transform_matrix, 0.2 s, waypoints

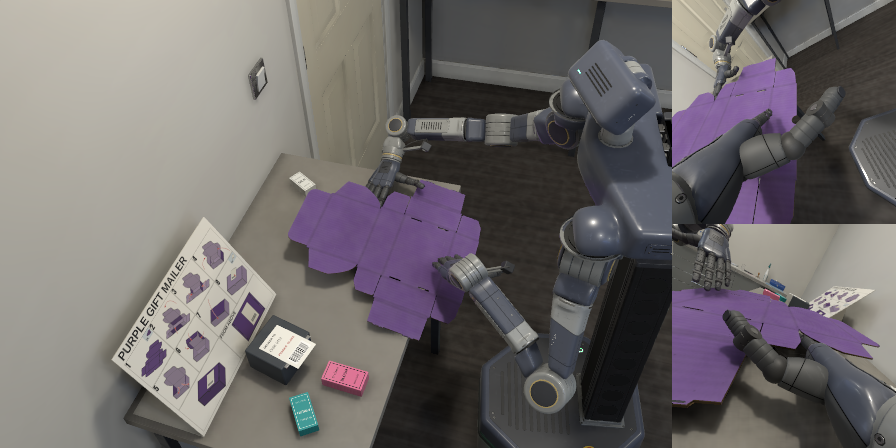R 547 -245 842, -7 41 -91, 38 86 36, 95, tips 118 38 43, 27 144 97, 4 153 102, -17 144 98, -39 123 85. L 332 70 875, -2 4 -100, -27 96 5, 96, tips 118 -38 43, 27 -145 95, 3 -152 104, -18 -144 97, -38 -123 85. Base. Camera 350 1192 2377, 17 -66 -74, -98 -14 -9
right matrix: -0.923 0.377 -0.073 0.547 0.317 0.855 0.410 -0.245 0.217 0.356 -0.909 0.842; gripper: 0.095; thumb: 0.118 0.038 0.043; index: 0.027 0.144 0.097; middle: 0.004 0.153 0.102; ring: -0.017 0.144 0.098; little: -0.039 0.123 0.085
left matrix: -0.963 -0.270 -0.021 0.332 -0.270 0.962 0.044 0.070 0.008 0.048 -0.999 0.875; gripper: 0.096; thumb: 0.118 -0.038 0.043; index: 0.027 -0.145 0.095; middle: 0.003 -0.152 0.104; ring: -0.018 -0.144 0.097; little: -0.038 -0.123 0.085
base: 0.000 0.000 0.000

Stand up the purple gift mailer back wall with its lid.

right matrix: -0.923 0.377 -0.072 0.547 0.317 0.854 0.412 -0.246 0.217 0.358 -0.908 0.843; thumb: 0.118 0.039 0.043; middle: 0.005 0.153 0.101; ring: -0.017 0.144 0.097; little: -0.038 0.124 0.084
left matrix: -0.900 -0.434 0.023 0.345 -0.435 0.899 -0.048 0.039 0.000 -0.053 -0.999 0.873; gripper: 0.095; thumb: 0.118 -0.038 0.044; index: 0.027 -0.146 0.093; middle: 0.004 -0.154 0.101
